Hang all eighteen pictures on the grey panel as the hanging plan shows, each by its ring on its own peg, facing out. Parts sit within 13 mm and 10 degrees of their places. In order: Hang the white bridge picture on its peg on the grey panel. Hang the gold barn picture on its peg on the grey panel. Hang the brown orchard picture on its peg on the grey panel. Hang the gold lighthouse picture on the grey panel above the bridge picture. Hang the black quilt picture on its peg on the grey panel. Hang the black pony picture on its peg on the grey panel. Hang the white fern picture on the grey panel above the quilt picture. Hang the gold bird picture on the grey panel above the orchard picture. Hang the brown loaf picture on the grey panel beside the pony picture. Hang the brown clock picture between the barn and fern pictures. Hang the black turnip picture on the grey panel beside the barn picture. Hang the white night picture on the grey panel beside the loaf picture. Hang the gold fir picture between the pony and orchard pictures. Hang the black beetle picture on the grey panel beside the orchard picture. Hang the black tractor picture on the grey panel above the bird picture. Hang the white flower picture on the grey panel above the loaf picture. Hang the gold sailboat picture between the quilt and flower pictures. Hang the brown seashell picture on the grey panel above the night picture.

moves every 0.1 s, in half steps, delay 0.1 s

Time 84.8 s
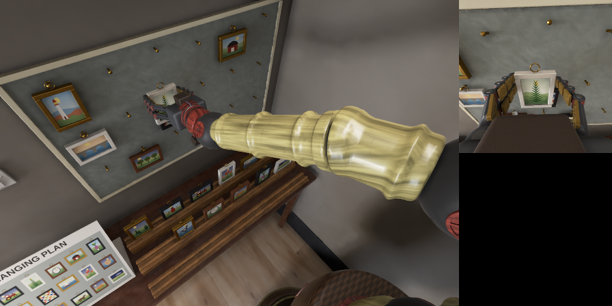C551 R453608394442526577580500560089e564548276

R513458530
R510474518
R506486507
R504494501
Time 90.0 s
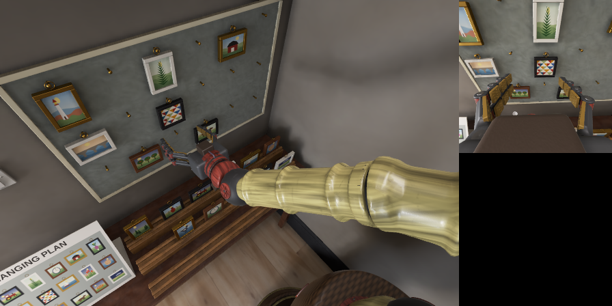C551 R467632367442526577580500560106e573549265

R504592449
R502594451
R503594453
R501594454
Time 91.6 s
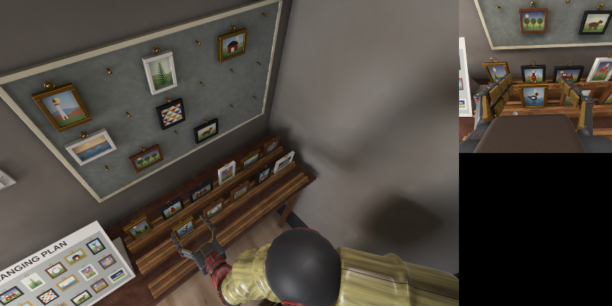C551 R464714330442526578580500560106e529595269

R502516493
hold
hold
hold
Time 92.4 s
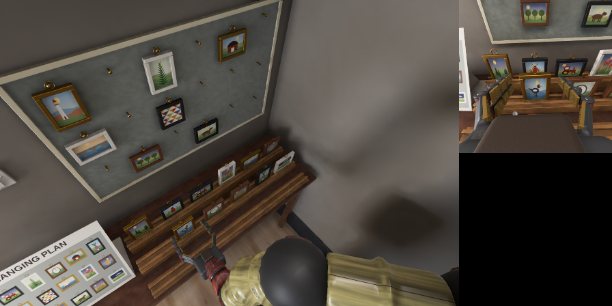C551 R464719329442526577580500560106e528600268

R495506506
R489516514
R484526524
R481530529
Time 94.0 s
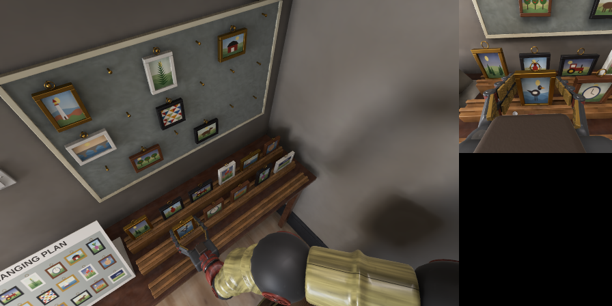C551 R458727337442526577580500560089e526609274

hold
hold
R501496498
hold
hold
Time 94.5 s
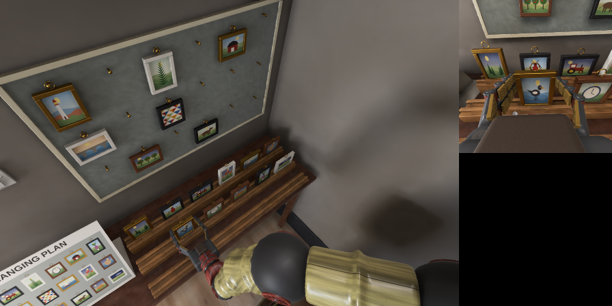C551 R458727336442526577580500560089e526609274

hold
R502484501
R502470501
R501444502
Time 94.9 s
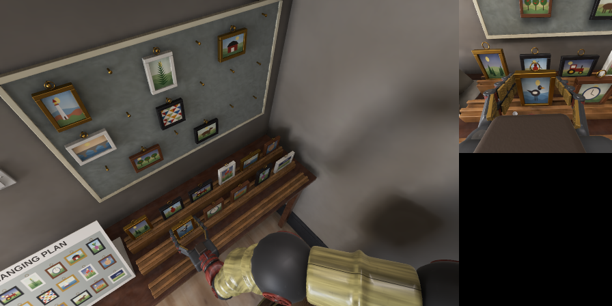C551 R458726337442526577580500561089e526608274

R499422504
R490404515
R483398526
R476398538
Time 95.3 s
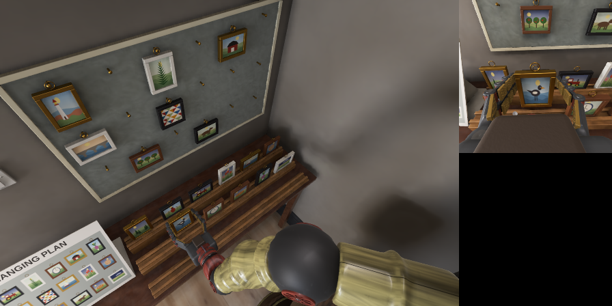C551 R456709338441526577579500561089e531596273

R471400544501502502500
R469402549
R467404550
R467408551
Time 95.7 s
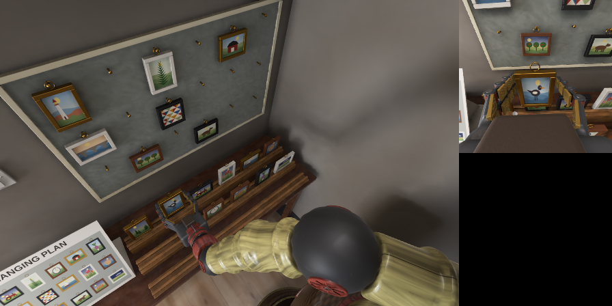C551 R451692347442526577580500560089e538582273

R468410553
R467410556
R465410556
R463412557
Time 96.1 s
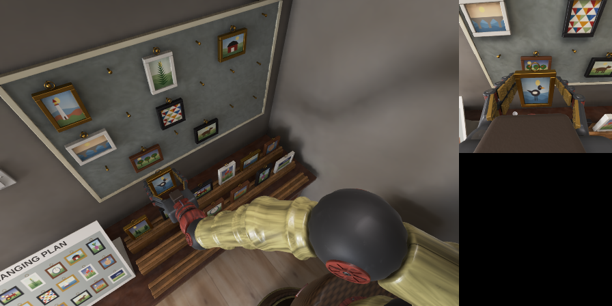C551 R442671360442526577580500560089e542574275

R463414557
R463414559
R465418556
R471430548
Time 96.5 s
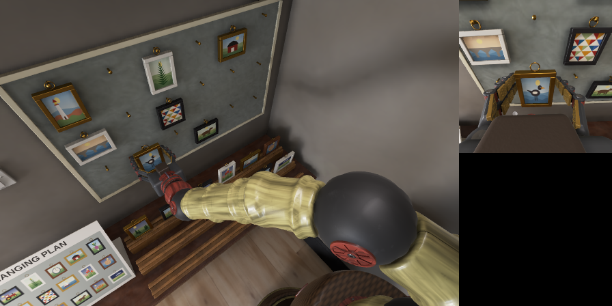C551 R433653372442526577580500560089e543568278

R476442538
R485460525
R492470517
hold
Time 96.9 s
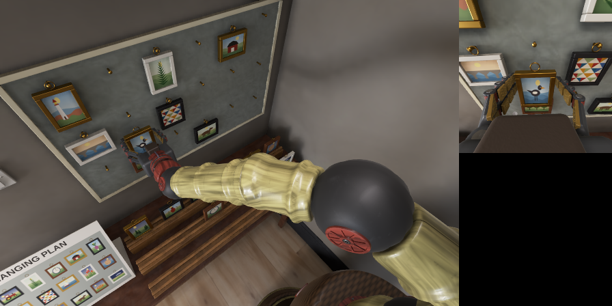C551 R428643380442526577580500560089e542566281

hold
R504494499
hold
hold
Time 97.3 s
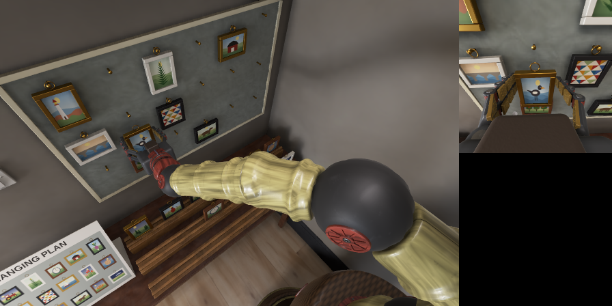C551 R428642380442526577580500560089e542566281

hold
R501486502
R498476507
R497464509
R495460512
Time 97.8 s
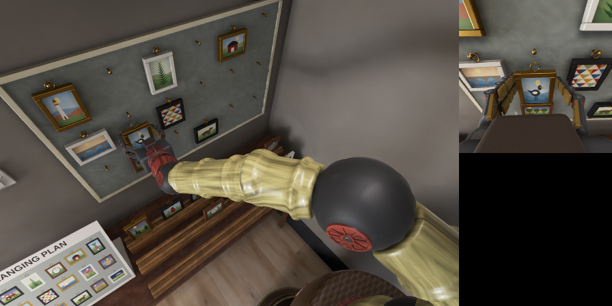C551 R427640381442526577580500560089e542565281

R493464512
R493476512
R492490515
R491496517
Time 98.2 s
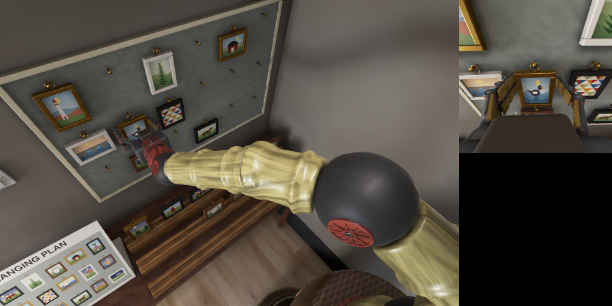C551 R425634384442526577580500560089e542563282

R492500515
R495498510
R499500504
R502502501
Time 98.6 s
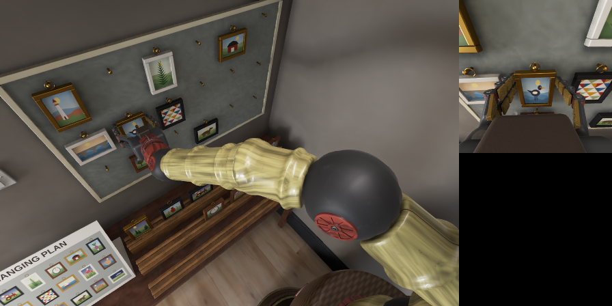C551 R422635387442526577580500560089e540565284

hold
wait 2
R504496499500500500512
hold
hold
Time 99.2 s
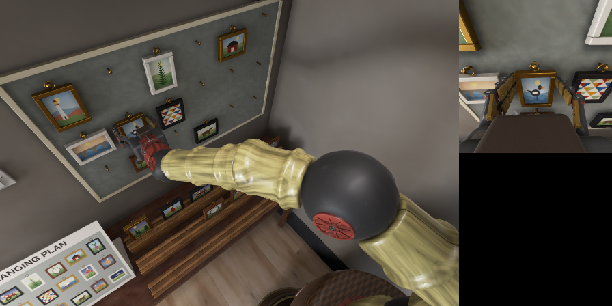C551 R422636387442526577580500560089e539565284

hold
hold
hold
R509496495
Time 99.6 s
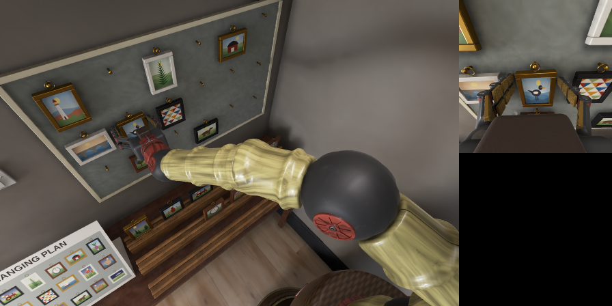C551 R422636387442526577580500560101e539565284

R515496487
R527498471
R542502452
R557514439
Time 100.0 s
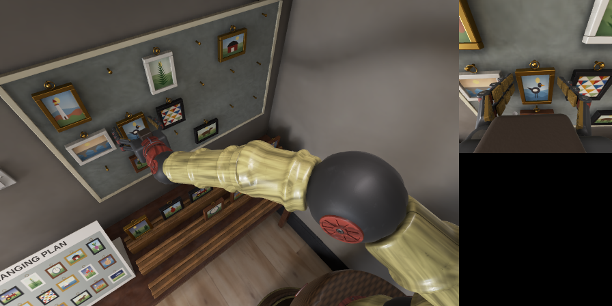C551 R425636384442526577580500560101e542564282

R567532438
R573552443500500500515
R573564451
R570570456
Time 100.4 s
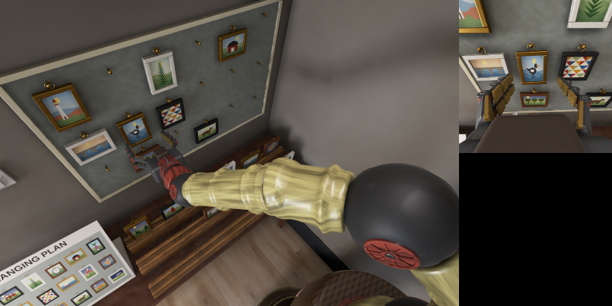C551 R436641373441526577580500560101e550561276

R569574459
R570576460
R571578464
R569580467
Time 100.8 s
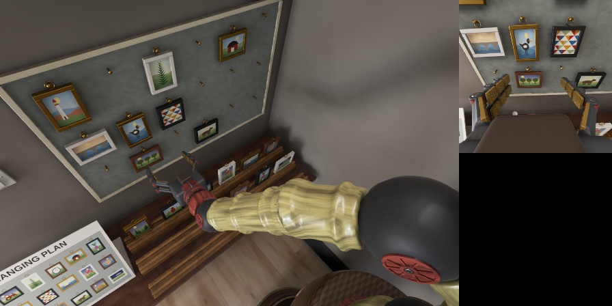C551 R452658363441525577580500561116e554564273

R566580470
R565582472
R563584475
R564586477
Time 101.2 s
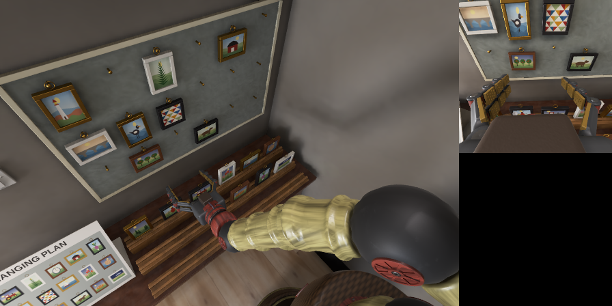C551 R466676356441526577580500561116e553570274

R563586479
R561586482
R558590485
R557592487
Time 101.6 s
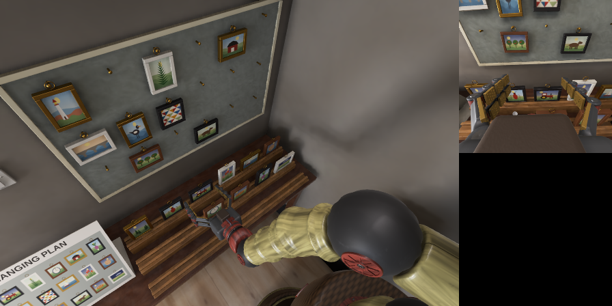C551 R479695352442526577580500560116e550580278

R554592492e470570538
R547582496
R538572501
R528552504e481550535
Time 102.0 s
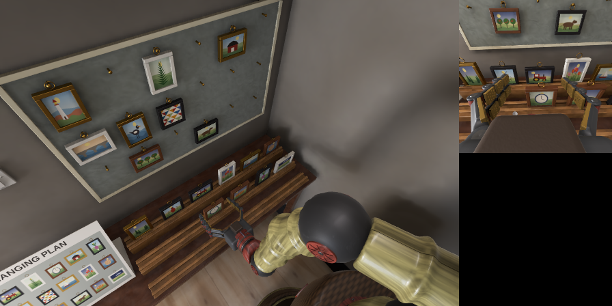C551 R489715350442526577580500560116e544595286

R518534503
R509516503
R504504501
R504498499
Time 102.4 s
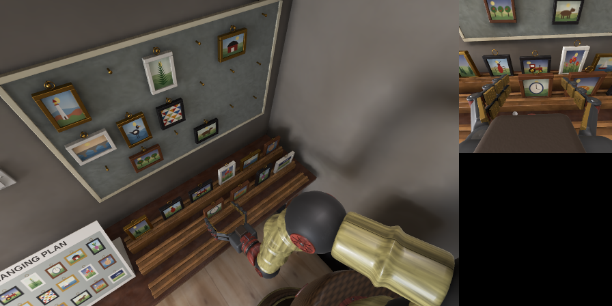C551 R493724351442525577580500560116e542603291

hold
hold
R496508507
R492518517
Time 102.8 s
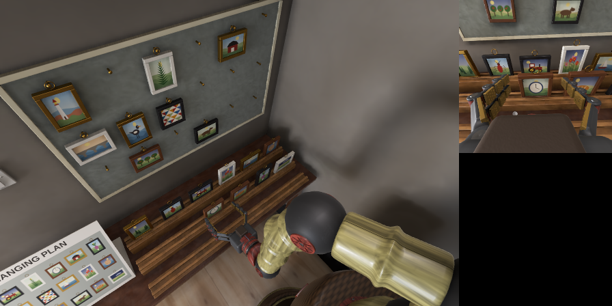C551 R493724351442526577580500560116e542603291

R485528525
R480530531
R481524529
R486512523498500501472
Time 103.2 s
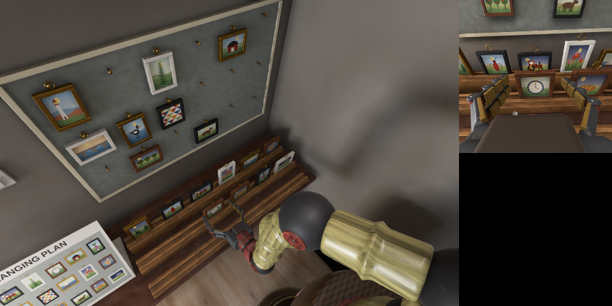C551 R489730356442525577580500560116e540609295

R493504512
R499498504
R500496500
hold
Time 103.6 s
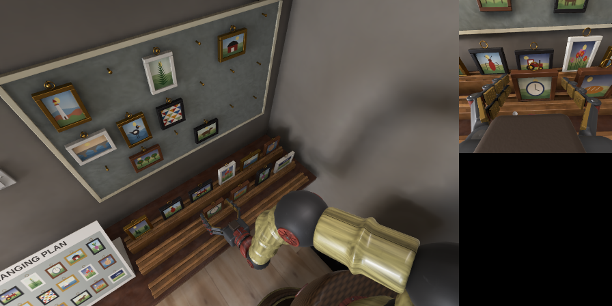C551 R487733359442526577580500560116e539612296

hold
hold
hold
hold
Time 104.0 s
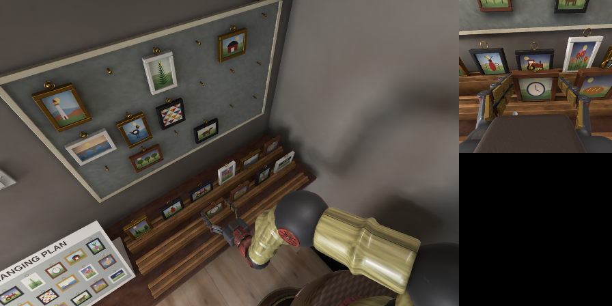C551 R487732360442526577580500560099e539611296

R502484501
R502468501
R503442503
R502420506
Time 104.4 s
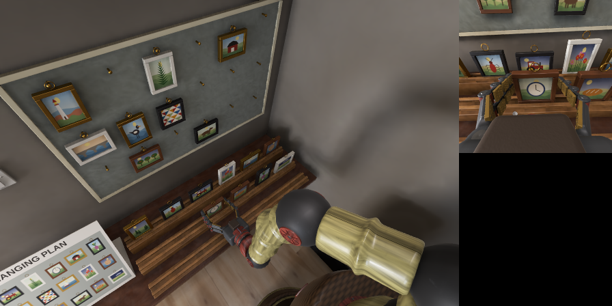C551 R487731360442526577580500560099e540609296

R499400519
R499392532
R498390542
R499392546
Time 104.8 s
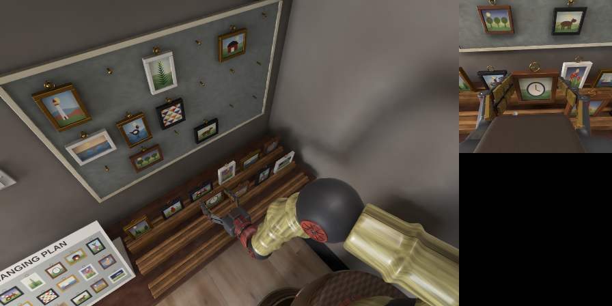C551 R487711363442526577580500560099e547592292

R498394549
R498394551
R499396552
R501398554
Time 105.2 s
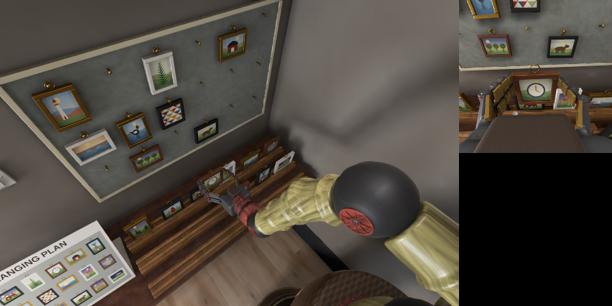C551 R486689373442526577580500560099e556576289

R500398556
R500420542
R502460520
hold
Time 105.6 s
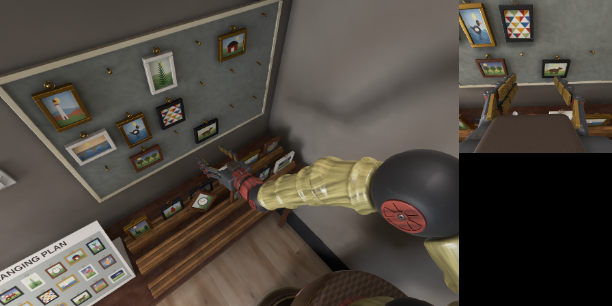C551 R486669384442526577580500560088e564565285

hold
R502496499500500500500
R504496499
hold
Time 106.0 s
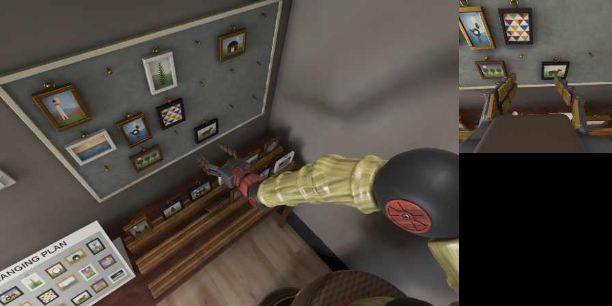C551 R485668385442526577580500560088e564565285

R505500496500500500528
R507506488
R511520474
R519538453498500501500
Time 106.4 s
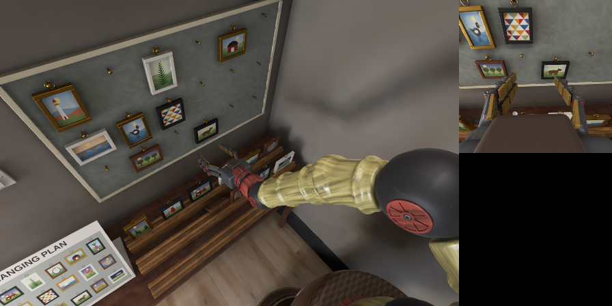C551 R486669384442527577580500560088e564565285

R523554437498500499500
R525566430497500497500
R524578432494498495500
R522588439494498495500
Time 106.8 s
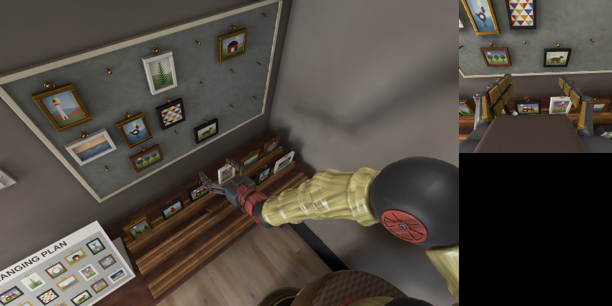C551 R490680372442529576580500560111e562568283

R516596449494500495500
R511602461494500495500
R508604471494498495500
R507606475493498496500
